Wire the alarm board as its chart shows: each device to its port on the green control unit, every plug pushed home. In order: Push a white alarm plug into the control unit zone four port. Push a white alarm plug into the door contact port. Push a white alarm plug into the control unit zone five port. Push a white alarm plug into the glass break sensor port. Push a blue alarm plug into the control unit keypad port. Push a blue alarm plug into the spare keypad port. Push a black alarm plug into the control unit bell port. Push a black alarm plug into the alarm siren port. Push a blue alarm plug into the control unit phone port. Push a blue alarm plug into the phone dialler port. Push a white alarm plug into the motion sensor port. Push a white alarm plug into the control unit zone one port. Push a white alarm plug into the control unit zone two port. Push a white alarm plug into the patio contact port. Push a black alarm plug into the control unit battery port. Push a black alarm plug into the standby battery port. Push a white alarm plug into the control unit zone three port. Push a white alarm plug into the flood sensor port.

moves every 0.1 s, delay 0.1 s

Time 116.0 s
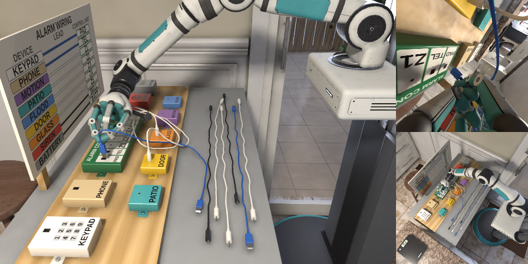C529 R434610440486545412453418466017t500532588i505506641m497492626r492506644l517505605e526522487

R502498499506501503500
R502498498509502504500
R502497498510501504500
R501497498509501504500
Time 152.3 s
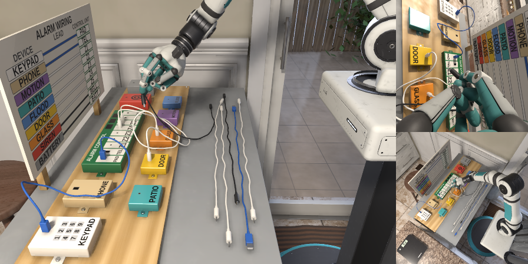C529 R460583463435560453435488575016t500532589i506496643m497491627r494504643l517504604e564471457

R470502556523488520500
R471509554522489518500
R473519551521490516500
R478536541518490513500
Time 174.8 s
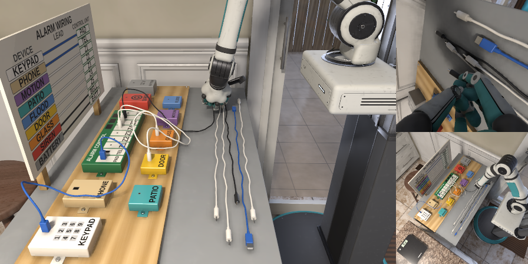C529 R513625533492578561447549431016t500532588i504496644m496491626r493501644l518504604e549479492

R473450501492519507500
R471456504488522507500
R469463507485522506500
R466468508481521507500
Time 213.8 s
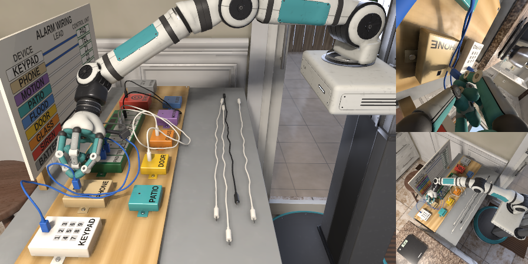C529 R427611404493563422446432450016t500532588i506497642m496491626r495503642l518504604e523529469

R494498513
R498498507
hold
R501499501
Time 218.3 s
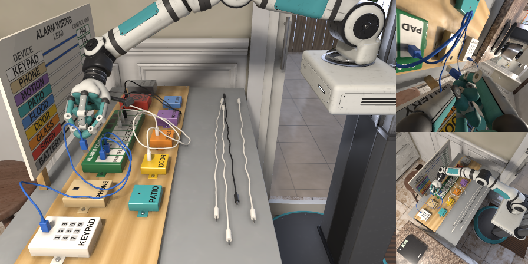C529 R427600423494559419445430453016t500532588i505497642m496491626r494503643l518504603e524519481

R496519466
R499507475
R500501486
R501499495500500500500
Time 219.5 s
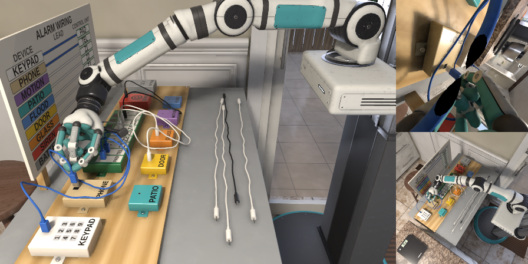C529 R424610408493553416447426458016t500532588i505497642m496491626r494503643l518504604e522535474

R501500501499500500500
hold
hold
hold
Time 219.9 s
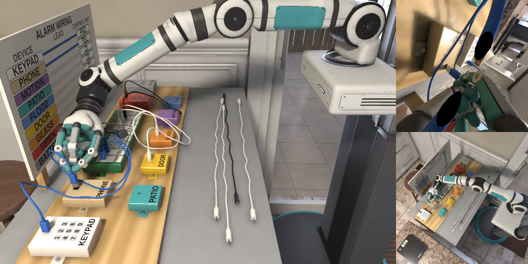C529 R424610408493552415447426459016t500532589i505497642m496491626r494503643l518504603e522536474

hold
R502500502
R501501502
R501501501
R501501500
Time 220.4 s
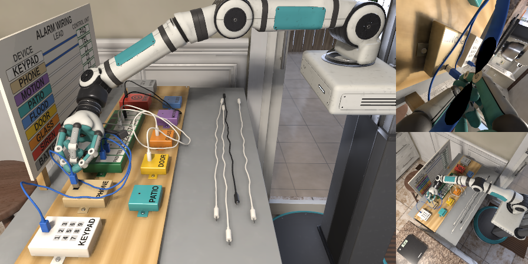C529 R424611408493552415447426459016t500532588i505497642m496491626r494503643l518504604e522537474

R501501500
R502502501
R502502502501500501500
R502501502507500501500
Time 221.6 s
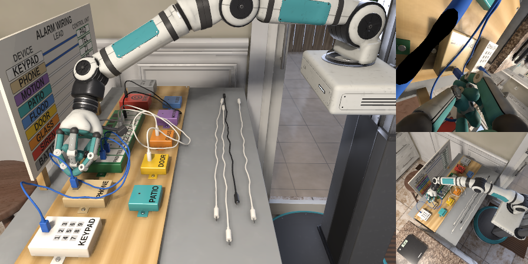C529 R424613408490573433447439441017t500532588i506499642m496491626r495505643l518504603e524528469

R502506503
R502509503501500499500
R503511502
R503512501
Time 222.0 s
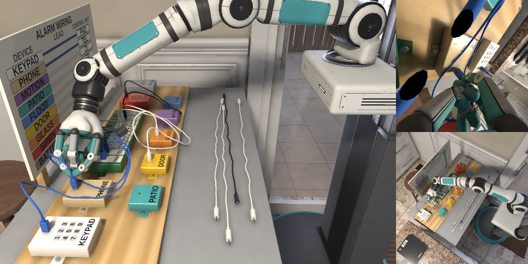C529 R424615409490574433446439441017t500532587i507501642m496491626r496507644l518504604e523529469

R503513501
R503511501
R504511501
R503511501
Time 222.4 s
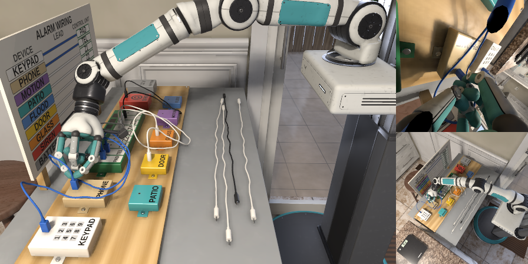C529 R424616409490574433447439441018t500532588i509502642m496491626r498509644l518504604e523531469

R503510500
R503506499
R503501498
R502498498
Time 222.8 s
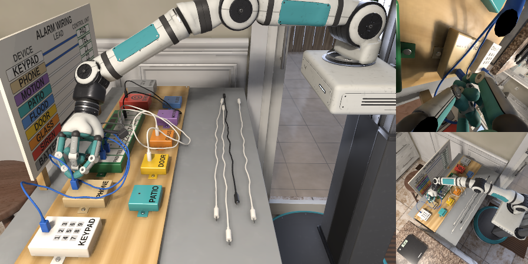C529 R424616409490574433446439441018t500532588i508502642m496491626r497509644l518504603e523531469

R502495499
R502496500r509490491
Ri488505491
hold
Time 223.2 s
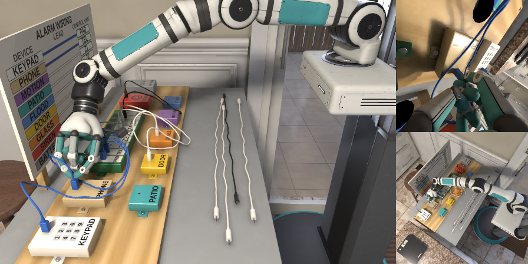C529 R424615408490574434446440441017t500532588i506498642m496491626r495505643l518504604e523530468

R501497501
hold
Ri506498501r497504500
Ri508498501r495507501
Rr496507501
Ri509497503r495508502
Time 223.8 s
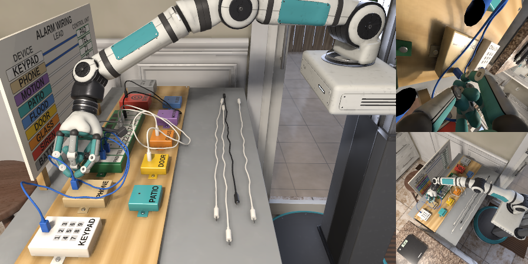C529 R424615408490574434446440441020t500532587i512496643m496491626r492510643l518504604e523530468

Ri503499503r499503502
Ri500500502r501500502
Ri498501502
Rr501499501
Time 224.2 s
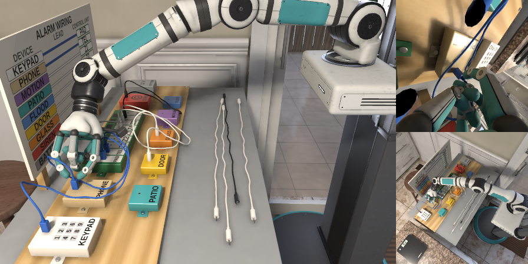C529 R424615408490574434446440441022t500532588i515495645m496491626r490513645l518504604e523530468

Rr501499501
Ri499500500
Rl502502490
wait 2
R504491511500501499500
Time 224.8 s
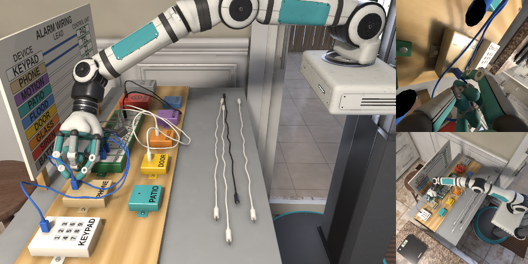C529 R424615408490574434446440441021t500532587i514495646m496491626r492511647l518504604e523530468

R508482522501502498500
R513467529505503498500
R519456529510503497500
R523450529513503498500
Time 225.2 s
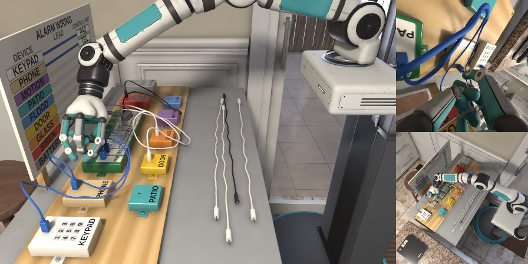C529 R429602419490579440442446439021t500532588i514495646m496491626r492511647l518504603e528511472

R525451531515503499500
R529458536516503499500
R532467541517504498500
R535480546518505497500
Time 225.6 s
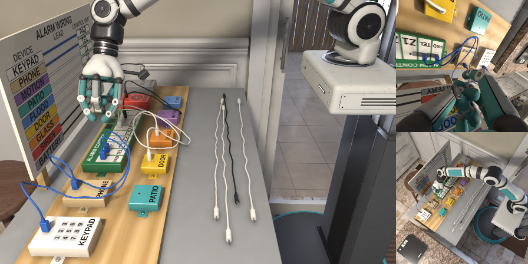C529 R440586433488589457438459433021t500532587i514495646m496491626r492511647l518504604e538492474

R538491548519505496500
R539497549520504497500
R538498549520504497500
R539499549520504498500
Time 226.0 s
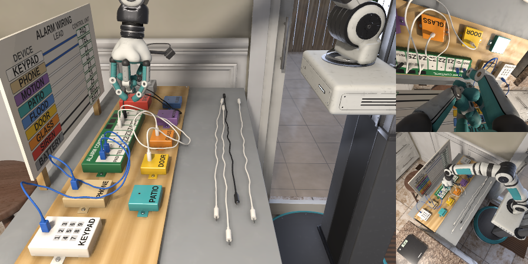C529 R456583455490598484432481429021t500532588i514495646m496491626r492511647l518505604e552477477

R539499549521503499500
R538499549520503500500
R538499549519503501500
R539500549519502501500
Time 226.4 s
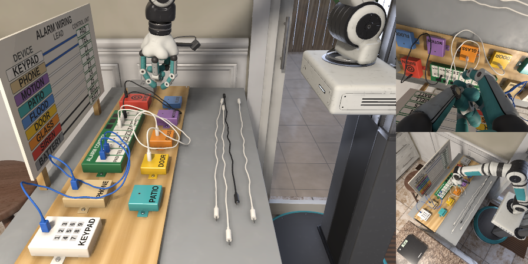C529 R472583477490599513428501430021t500532588i514495646m496491626r492511647l518504603e564468479

R539500549519501501500
R538500549517501501500
R538500549516501502500
R538502550515501501500
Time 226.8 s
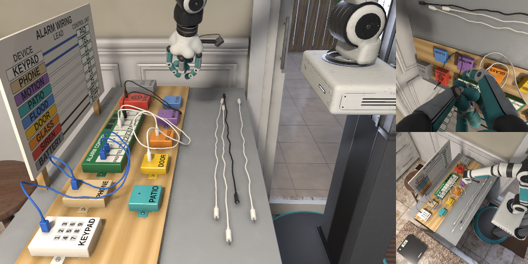C529 R489583499488592537427517434021t500532588i514495646m496491626r492511647l518505604e575462482

R538506549513502500500
R535518546512502498500
R531529542511501496500
R527540537509500493500
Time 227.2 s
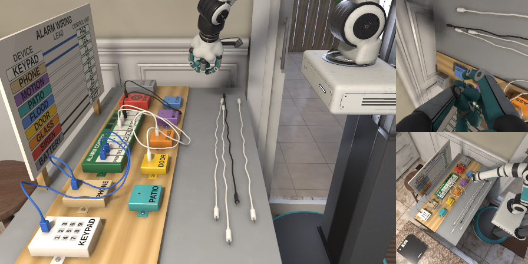C529 R505589520490584554426530439021t500532588i514495646m496491626r492511647l518504603e580460485

R524547532506499491500
R522551530504500491500
R521551529503501491500
R518543524502502493500
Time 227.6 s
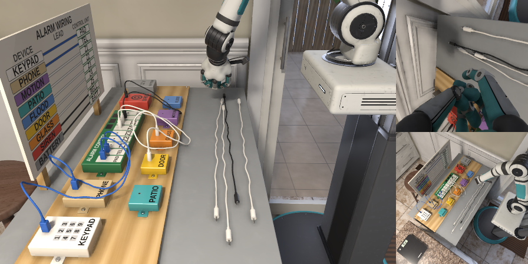C529 R515609534501580560431544442021t500532588i514495646m496491626r492511647l518504604e565467490

R514532518501503495500
R508518511500502497500
R504508505500501498500
hold
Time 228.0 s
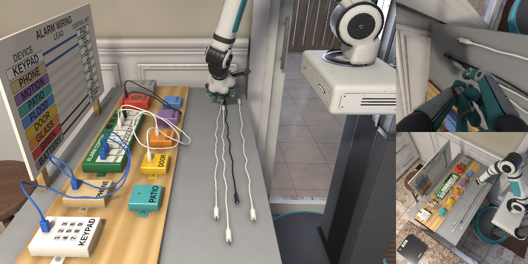C529 R520621541508579561433550445021t500532588i514495646m496491626r492511647l518504603e552477495

R501501500
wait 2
R501499501
hold
R501500502
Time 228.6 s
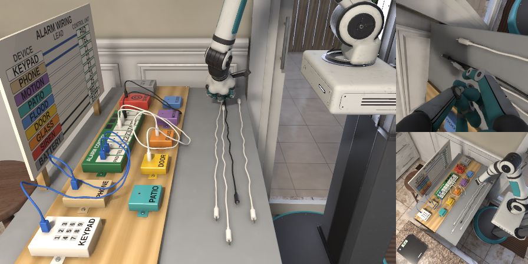C529 R521622541509579561433550445021t500532588i514495646m496491626r492511647l518505604e552478496

R501503505
R501507509
R501509512
R501509513
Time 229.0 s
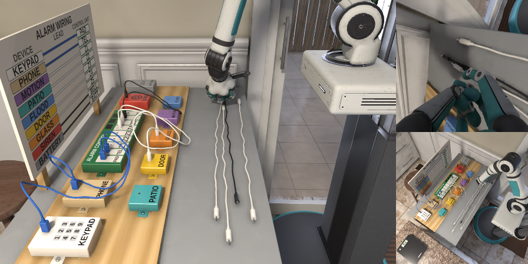C529 R520624543509579561433550445021t500532588i514495646m496491626r492511647l518504603e550479497

R502508511
R501506507
R499506504
R498506503
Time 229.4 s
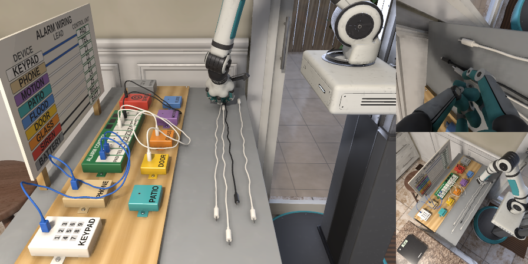C529 R521628547509579561433550445021t500532588i514495646m496491626r492511647l518504604e548482501

R498505503
R499504502499502500500
R500503501499506500500
R501502500500506501500
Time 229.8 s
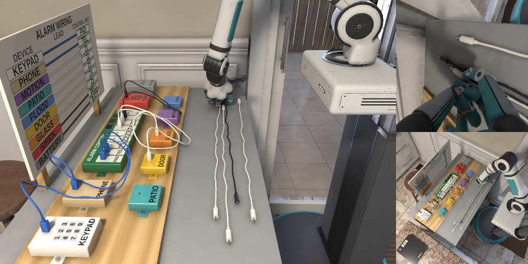C529 R519630548511579560432550447021t500532588i514495646m496491626r492511647l518504603e546484502

hold
R502500500500501500500i500502501r500502501
Rr501503501
Ri502503502r502504501
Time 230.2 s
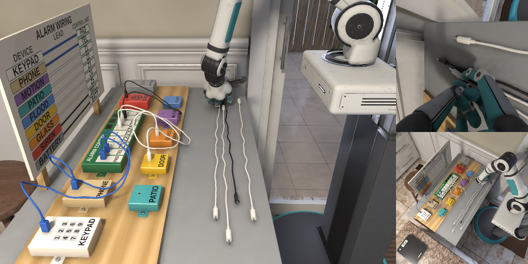C529 R520630548513579560429549450021t500532587i512495646m496491626r491511647l518505604e545485502

Ri485507491r512488490
Ri484506489
Rr508489491
Ri492505494r506493494
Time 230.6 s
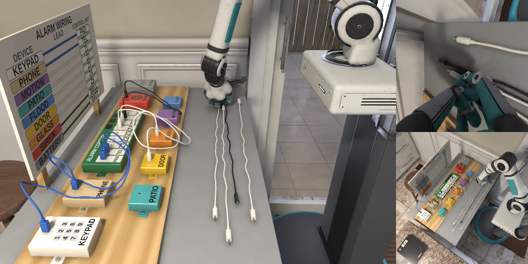C529 R520631548513579560429550450016t500532588i505498643m496491626r496505643l518505603e545485502

Ri493506494r507494494
hold
hold
hold
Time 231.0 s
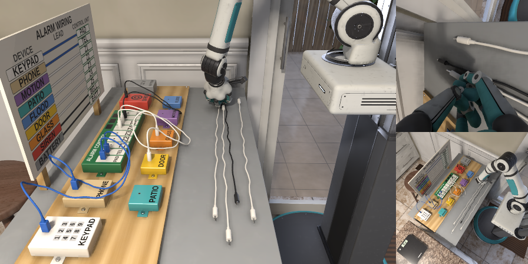C529 R520631548513579560429549450016t500532587i505497643m496491626r496505643l518505604e545485502

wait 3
R501500500
R500500500
R500500500
hold
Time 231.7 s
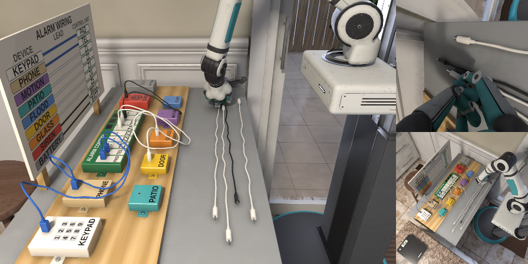C529 R520631548513579560429549450016t500532588i505497643m496491626r496505643l518504603e545485502

hold
Ri492503495r506493495
Ri485506488r510487488
hold
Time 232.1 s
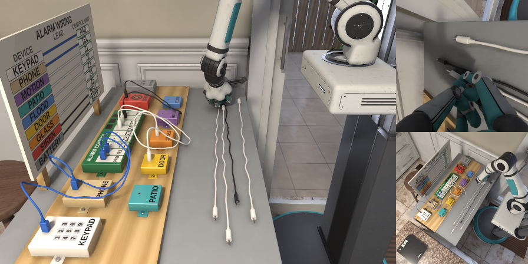C529 R520631548513579560429549450016t500532588i505496643m496491626r495504642l518505604e545485502

Rr510489488
Ri487509489r511490489
hold
hold
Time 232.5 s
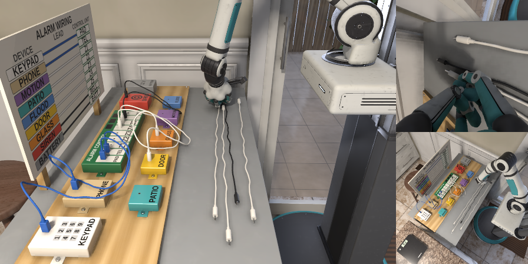C529 R520631548513579560429549450016t500532587i504495643m496491626r495503642l518504603e545485502

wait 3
R500487496500499501500
R498473491500499503500
R492461487497503502500
R485455485493509500500
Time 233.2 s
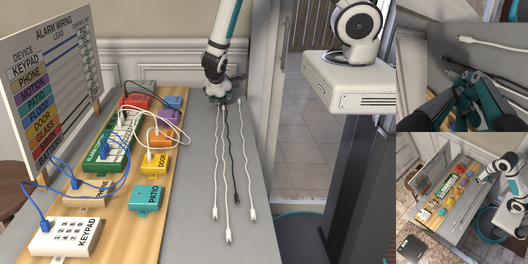C529 R519625546511579560428548449016t500532588i504495643m496491626r495503642l518505603e549481500

R481456486487512501500
R480460487482513502500
R480465488478512503500
R479469488475511505500
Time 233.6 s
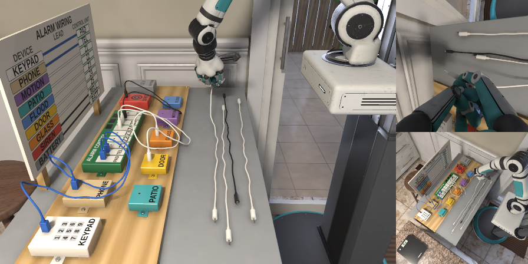C529 R512607539517589543420538454016t500532588i504495643m496491626r495503642l518504603e561471497

R477474487472509507500
R475479485470507509500
R479487487475505509500
R489495494486502506500
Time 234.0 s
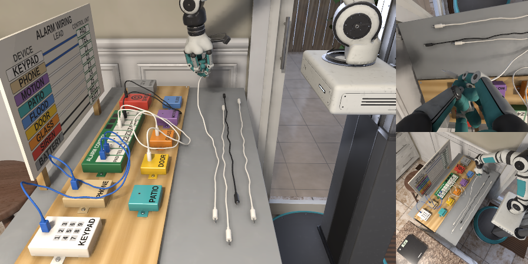C529 R500595531510600498411508456015t500532588i503496642m496491626r495503641l518505603e567468503

hold
hold
R501499500
hold
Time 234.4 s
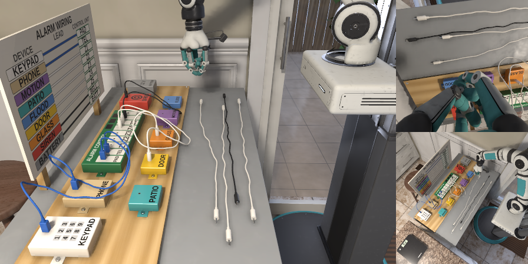C529 R498595530507599491410502456015t500532588i503496642m496491626r495503641l518504603e567468504

Ri510500505r496509505
hold
hold
hold
hold
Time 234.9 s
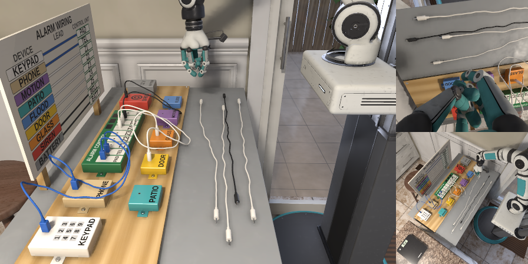C529 R498595530506599491410502456021t500532588i513496647m496491626r492511646l518505603e567468504

hold
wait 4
R502511505500501498500
R503522509501501496500
R503523508511495493500
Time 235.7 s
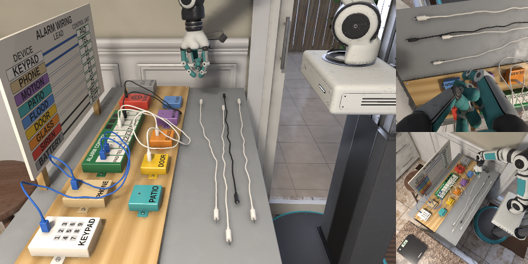C529 R499596530508599491410503456021t500532587i513496647m496491626r492511646l518505604e566469505

R503519505522489492500
R502516503527486493500
R502514502528484496500
R503513503526482499500
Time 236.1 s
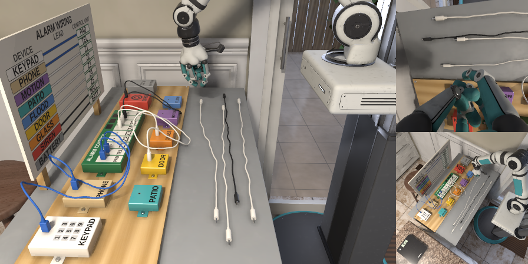C529 R500606534518597518418525449021t500532588i513496647m496491626r492511646l518505603e558474501

R503514503523482500500
R503516503520482502500
R503518504516483503500
R503522505510488501500
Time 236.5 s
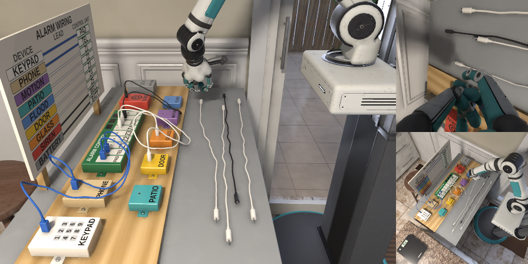C529 R500612537508584554433544441021t500532587i513496647m496491626r492511646l518505604e553476494

R502523505
R502516504501499499500
R502507503
hold
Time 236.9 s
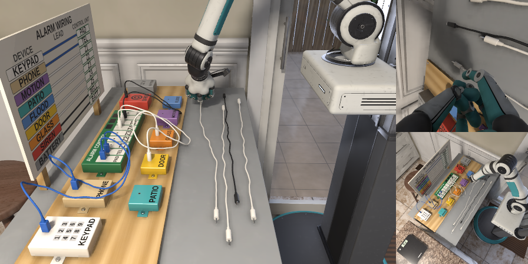C529 R500622539502579562439550438021t500532588i513496647m496491626r492511646l518505603e546482494

hold
hold
R501503503
R501506507
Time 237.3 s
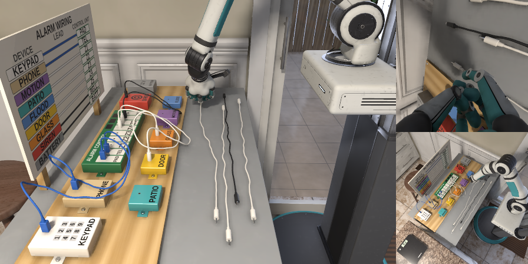C529 R501622539502579562439550438021t500532587i513496647m496491626r492511646l518505604e546483494

R501509511
R501511512500501500500
R501510511
R501507508
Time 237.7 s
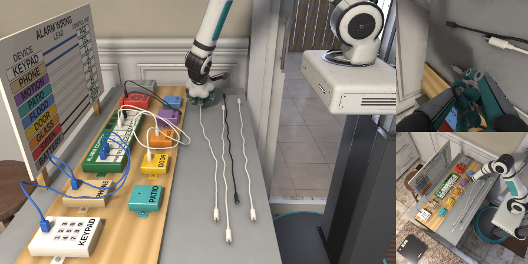C529 R501626544503579562438550439021t500532588i513496647m496491626r492511646l518505603e544485497

R502506505
R502506504
R502506503
R503505501
